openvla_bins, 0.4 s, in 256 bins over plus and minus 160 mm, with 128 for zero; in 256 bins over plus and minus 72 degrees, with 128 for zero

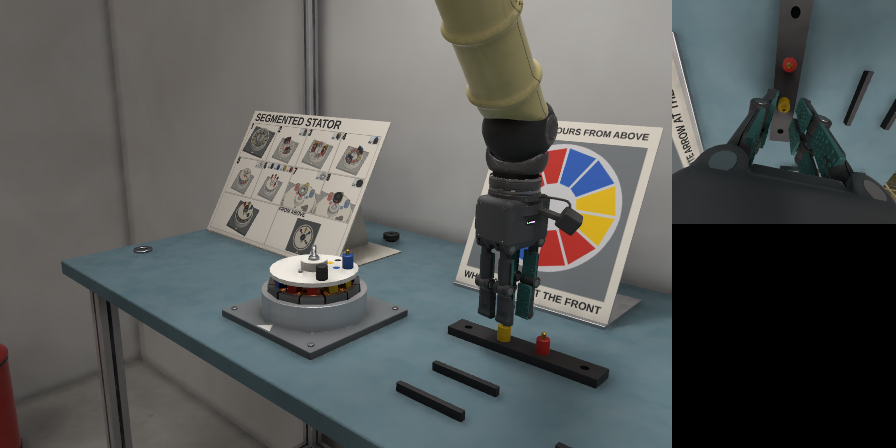R 225 105 789, 0 97 26, -82 15 -55, 26. Base. Camera 368, 0 -97 -26

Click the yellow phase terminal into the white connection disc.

128 144 132 128 128 128 60 128 128 128
